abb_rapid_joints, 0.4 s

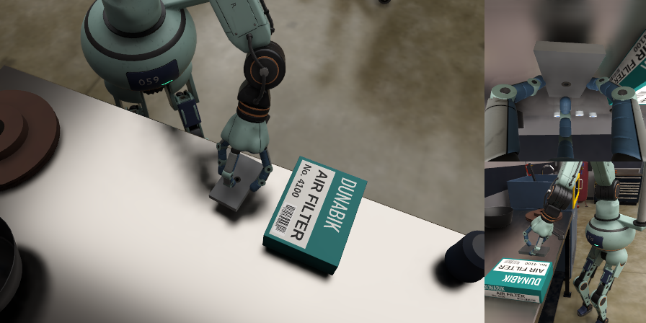R joints -20 28 105 -53 40 50, 532 69 58, 35 -38 -86, 93 25 27, 48, tips 0 -42 147, 34 26 147, -10 6 139. Torso joints 282. Camera 928 -67 811, -49 19 -85, 36 93 0
MoveAbsJ [-19.7,27.7,105.1,-52.9,39.9,50.0], vmax, fine, tool0;
g_MoveTo 48.4;
Set_thumb [0.0,-41.6,146.5];
Set_index [34.2,25.6,146.9];
Set_middle [-10.5,6.4,139.1];
Set_torso [281.8];

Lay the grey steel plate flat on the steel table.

MoveAbsJ [-19.7,27.1,105.3,-52.4,40.1,49.4], vmax, fine, tool0;
g_MoveTo 33.4;
Set_thumb [0.0,-17.4,139.8];
Set_index [12.8,-2.7,136.4];
Set_middle [-10.2,6.2,138.7];
